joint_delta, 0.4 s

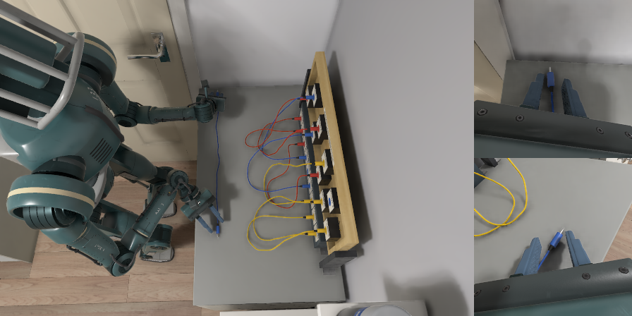R joints 9 16 -52 107 -36 -105 -90, 401 -177 31, 54 -58 -61, -74 -67 -1, 41. L joints 1 2 -6 101 -51 -93 -103, 407 363 31, 17 78 -60, 98 -21 0, 30. Torso joints 426. Base. Camera 499 -473 1173, -1 43 -90, 100 -3 -3

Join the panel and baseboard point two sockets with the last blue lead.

R491502515468499538510460 L495510509474512529518470
